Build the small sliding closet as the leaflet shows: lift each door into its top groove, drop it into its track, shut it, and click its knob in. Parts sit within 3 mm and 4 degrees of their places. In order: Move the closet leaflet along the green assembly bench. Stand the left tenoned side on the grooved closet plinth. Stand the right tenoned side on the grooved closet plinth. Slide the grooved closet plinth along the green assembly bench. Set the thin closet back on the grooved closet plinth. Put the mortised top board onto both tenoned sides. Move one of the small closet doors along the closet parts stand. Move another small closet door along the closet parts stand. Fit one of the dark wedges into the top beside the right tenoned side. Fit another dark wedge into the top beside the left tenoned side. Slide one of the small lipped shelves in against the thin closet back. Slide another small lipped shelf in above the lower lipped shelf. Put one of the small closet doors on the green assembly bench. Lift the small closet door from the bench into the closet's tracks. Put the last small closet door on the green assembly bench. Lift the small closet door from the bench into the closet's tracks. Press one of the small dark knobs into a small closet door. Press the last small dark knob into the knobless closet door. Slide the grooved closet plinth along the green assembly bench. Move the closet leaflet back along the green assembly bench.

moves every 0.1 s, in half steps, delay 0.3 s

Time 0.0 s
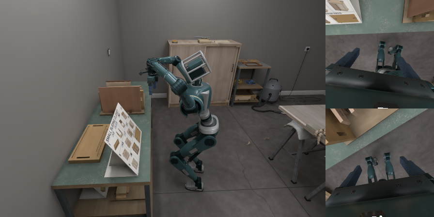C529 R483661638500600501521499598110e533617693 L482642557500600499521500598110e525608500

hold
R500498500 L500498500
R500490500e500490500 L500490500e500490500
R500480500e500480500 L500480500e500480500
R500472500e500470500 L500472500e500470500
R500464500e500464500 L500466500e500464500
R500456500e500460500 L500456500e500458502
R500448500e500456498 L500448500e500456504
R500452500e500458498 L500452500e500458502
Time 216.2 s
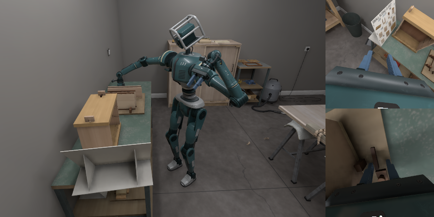C529 R388710691500600491495509599033e455621698 L540601480441570461446501584042e616623489

hold
hold
hold
R499488506492498500500
R500474510485496500500
R501462511485494500500
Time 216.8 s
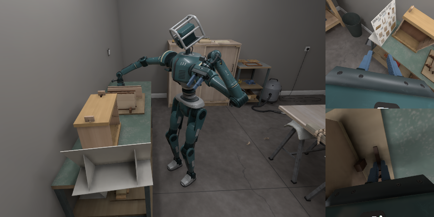C529 R388709691500600491495509599009e455621698 L540601480441570461446501584042e616623489

R500454506490496500500
R499442504
R500438500498500500500
R502458500
R500480500
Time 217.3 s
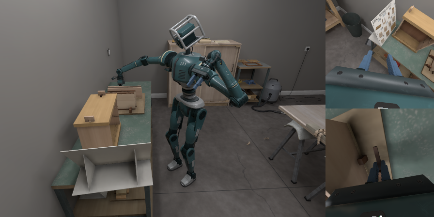C529 R388700693501598481492519598009e457617701 L540601480441570461446501584042e616623489

hold
hold
R500500500
hold
hold
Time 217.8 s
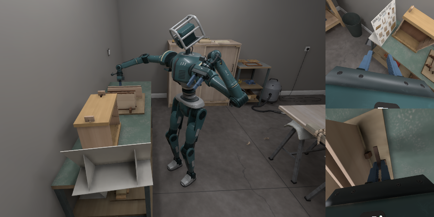C529 R388692693501598480492520598009e458614703 L540601480441570461446501584042e616623489

R532476502
R565450504
R579438505
R580438503e577456554
R578442503e576464544
R578444503e576466535
R579442505e579470532
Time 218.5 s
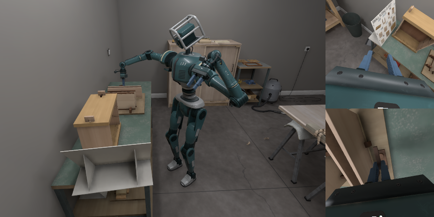C529 R399684694500598481492519598009e470606714 L540601480441570461446501584042e616623489

R579440505e578472526
R574444502
R567452502
R543468502
R520484501
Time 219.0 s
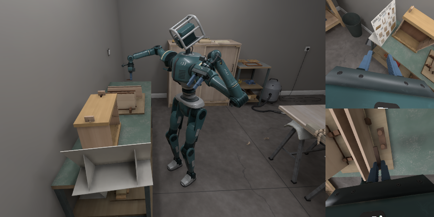C529 R420667695500598480492520598009e491597723 L540601480441570461446501584042e616623489

hold
R500498500
R500500500500498500500
hold
R500500500500500500500
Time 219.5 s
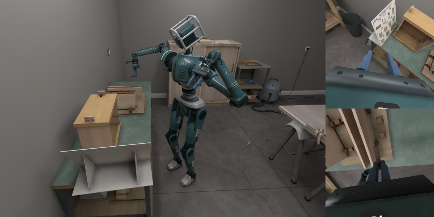C529 R430660695501598480492520598009e501593725 L540601480441570461446501584042e616623489

hold
hold
B503504503
B507512508
B512520513
B516526517
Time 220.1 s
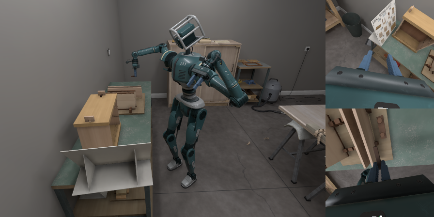C529 R430660695501598480492520598009e501593725 L540601480441570461446501584042e616623489

B519529519
B520531520
B519531520
B517528519
B514522515
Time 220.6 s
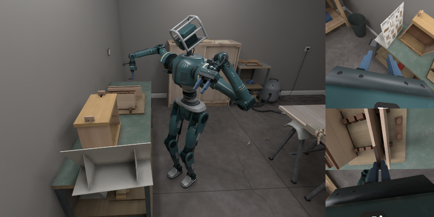C529 R425660670502598480485520597009e494593704 L549601462444570457440501580042e624623476

B510514510
B505507505
B503504503
B507509507
B514517513
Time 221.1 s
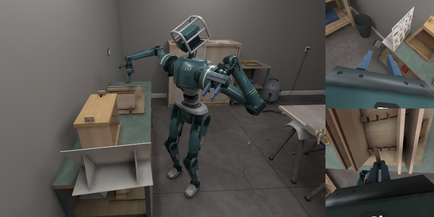C529 R423660650503598481480519596009e490593689 L557602449446570454436501577042e631623467

B520524518
R500498496 B524529521
B525531522
B524530521
B521525518
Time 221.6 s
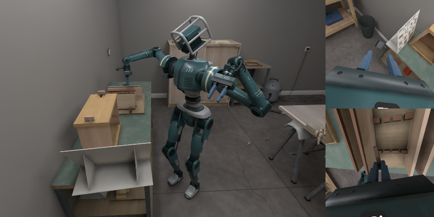C529 R419660630504598481475520595009e484593672 L564601436448570451432501574042e637623458

B516519514
B509512509
B504505504
B506506505
B514513511
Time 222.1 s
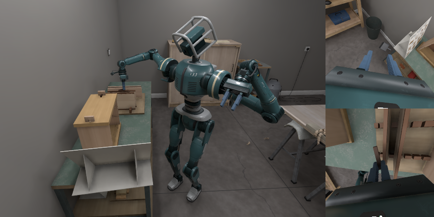C529 R417660606505598481470519593009e480593653 L573602421451571449428501570042e644623448

B522521518
B528528523
B531531524
B529529523
B525524520
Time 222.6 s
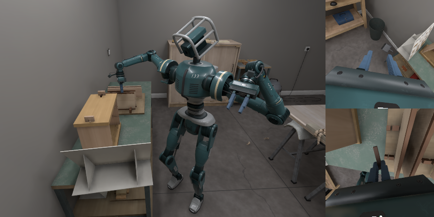C529 R415660590506598481466520592009e476593641 L579601412454570446425501566042e648623442

B519518515
B510510508
hold
hold
hold
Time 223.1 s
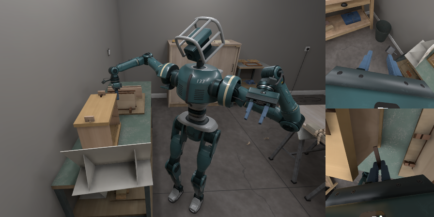C529 R413660559507598482459519589009e470593613 L590602394458571443420501561042e658623429

hold
hold
hold
hold
R462476510501498503500
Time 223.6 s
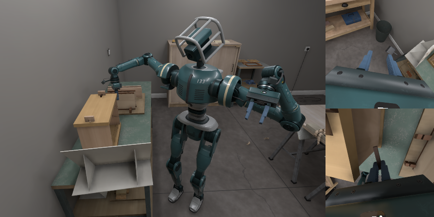C529 R413660559507598482459520589009e470593612 L590601394458570443420501560042e658623429

R424452519501496506500
R412446523500494507500
R413446521502494508500
R420444511506492509500
R430444493509490511500
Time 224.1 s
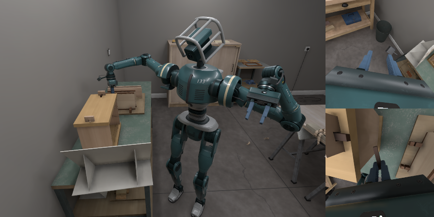C529 R403653562505598482456519588009e466594610 L590601394458570443420501560042e658623429

R443440466514486512500
R457438446521484512500
R464438435525482512500
R468442433524482511500
R477456448518486510500e456516429 Le500498500
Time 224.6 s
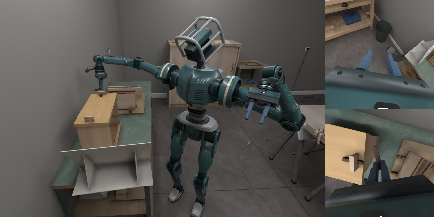C529 R383637559498599490446507584009e452599599 L590601394458570443420501560042e658623429

R485470465513490506500e478490458 Le500498500
R488474475510492507500e489480473
R489476478508494506500e490478476 Le500502500
R490478476508494506500e491478477
R487474472508492506500e489476471
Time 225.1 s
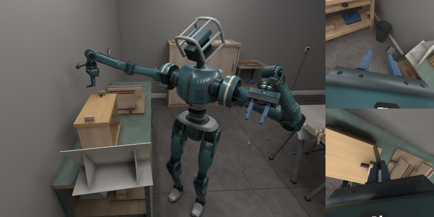C529 R376624546490599506436489576009e438604580 L590601394458570443420501560042e658623429

R479460457514488507500e483462447
R472444438521484512500e482450427
R477446427521480512500
R490466426515476506500
R511500427507472497500
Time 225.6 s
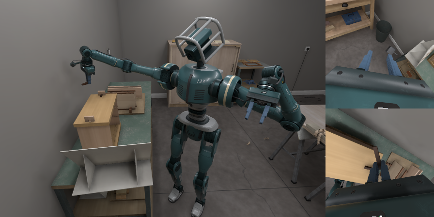C529 R372615536483597516430477568009e435597571 L590601395458570443420501560042e658623429

R527526424500468493500
R538540426495468489500
R542544424493468486500
R543544423493468486500
R544544424495466487500
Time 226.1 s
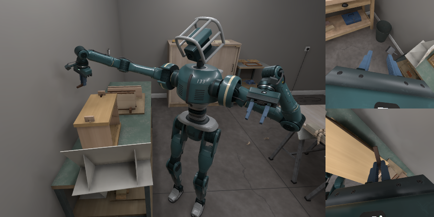C529 R375614514479596518414473543009e432592556 L590601394458570443420501560042e658623429

R543544425495466487500e496508478
R542542427493468486500e497506476
R543542425493468486500
R542544427495468487500
R541542429495468487500
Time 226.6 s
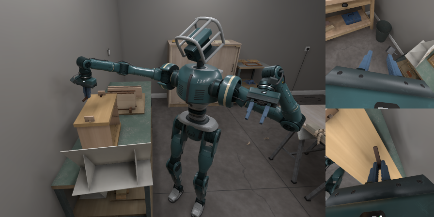C529 R386626495487599508403486517009e431595551 L590601394458570443420501560042e658623429

R537536435493472488500
R522522460496482492500
R511510483
R503504495500498500500
hold
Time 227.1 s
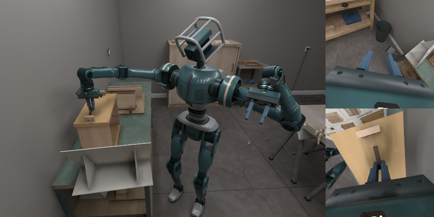C529 R397636476498600501401498490009e430599542 L590601394458570443420501560042e658623429

R500500500
hold
hold
hold
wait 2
R499500502
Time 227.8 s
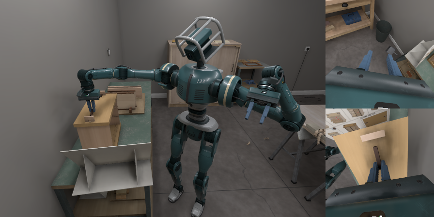C529 R398637475498600501401499488009e430599540 L590601394458570443420501560042e658623429

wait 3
E492500
E468500
E437500
E412500
E405500
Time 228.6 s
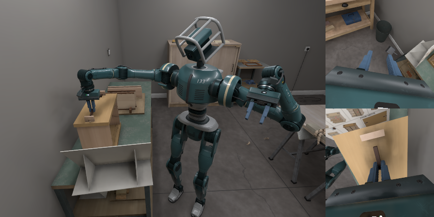C529 R397637475498600501401499488009e430599540 L590601394458570443420501560042e658623429

E419500
E449500
hold
hold
hold
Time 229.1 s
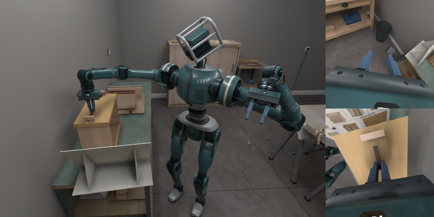C529 R397637475498600501401499488009e430599540 L590601394458570443420501560042e658623429

hold
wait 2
R501506492500500498500
R501512486
R504516482
R503514484
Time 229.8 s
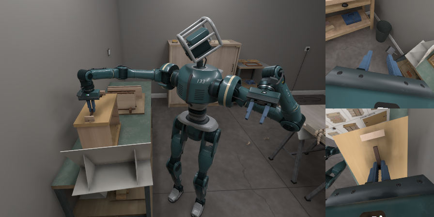C529 R397637475498600501401499488009e430599540 L590601394458570443420501560042e658623429

R501510490
R500504496500500498500
hold
R500500500
hold
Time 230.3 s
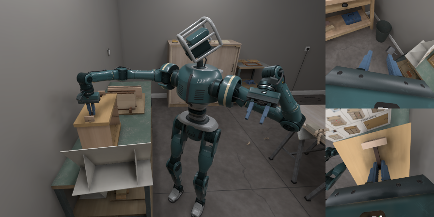C529 R398641471499600501401500488009e431601537 L590601394458570443420501560042e658623429

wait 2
R498502500
R498502496
R501500490
R501500488
R501500490
R501500494
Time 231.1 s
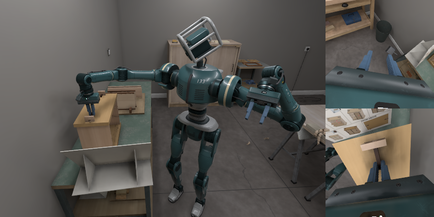C529 R398641471500600501401500488009e431601536 L590601394458570443420501560042e658623429

hold
hold
R501500490498500502500
R504502480496500504500
R504504480
R501502484
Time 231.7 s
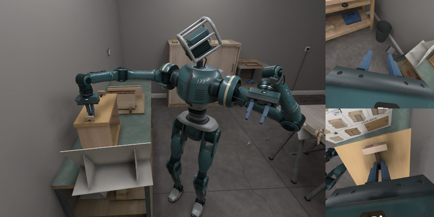C529 R398641469500600501401500488009e431601534 L590601394458570443420501560042e658623429

R501500486
R501500488
hold
hold
R500500500
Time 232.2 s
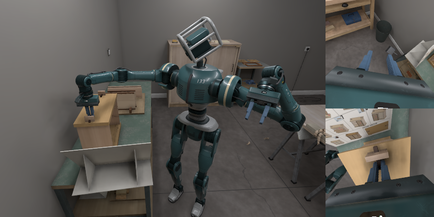C529 R398642464499600499401499488009e431601531 L590601394458570443420501560042e658623429

hold
hold
R500500500500500500517
hold
hold
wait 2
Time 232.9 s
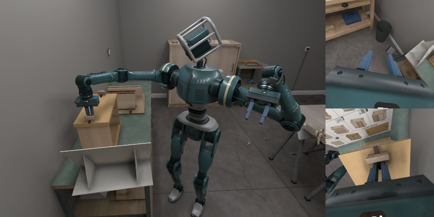C529 R399642464499600499401499488015e432601530 L590601394458570443420501560042e658623429

hold
R500490500
R500470500e504480500
R502446500
R502422502
R502412502
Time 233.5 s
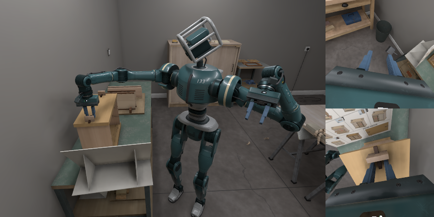C529 R399640464499600499401499488026e432600530 L590601394458570443420501560042e658623429

R500412500
R500432500
R500464500
R500488500
hold
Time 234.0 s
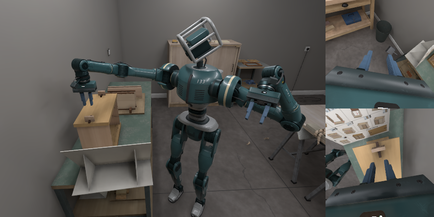C529 R399618464498600499401498488026e434591526 L590601394458570443420501560042e658623429

hold
R500500500
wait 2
B498498495
B493492481
B486486463
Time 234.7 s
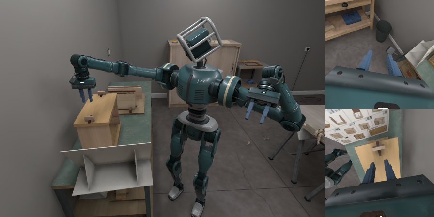C529 R399615464498600500401498488026e435588524 L590601394458570443420501560042e658623429

R495500508498500500500 B481481449
B479478444
R502500500 B479479447
B484484459
B491491476
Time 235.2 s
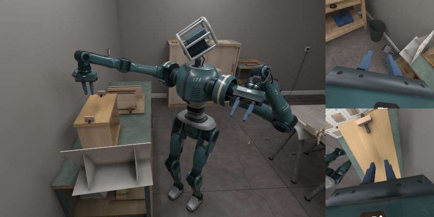C529 R390615500498600499400498502026e435588554 L570601403450570450430501571042e642623426

B496496488
B496493484
B492485467
B487478451
B484474443
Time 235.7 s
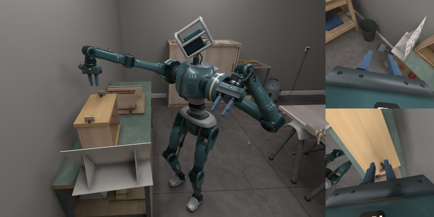C529 R389615522498600499401498511026e438588572 L558602409445570455437501578042e633623427

B484474445
B487479455
B492487472
B497495488
B498494487
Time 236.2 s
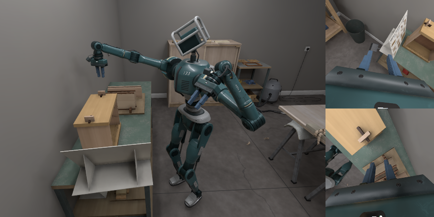C529 R387616569498600500405498530026e444588606 L532601427438570465453501588042e611623429

B496487473
B493479457
B491474448
B491472445
B492476452
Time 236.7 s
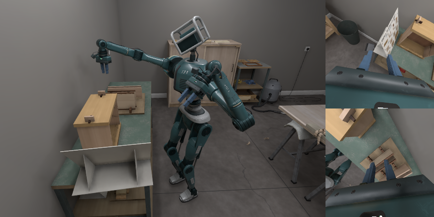C529 R389615590498600501408498538026e449588623 L521602435435570472461501592042e599623431

B494482464
B497491482
hold
hold
R500532517498514501506 B500500499
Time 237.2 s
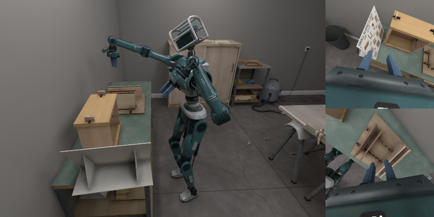C529 R396616634498600500416498554026e462588656 L499601458431570483477502597042e574623440

R498566547497530502500
R498580560497536502500
R498578553498534501500
R501574548499534503500
R504572551499534503500
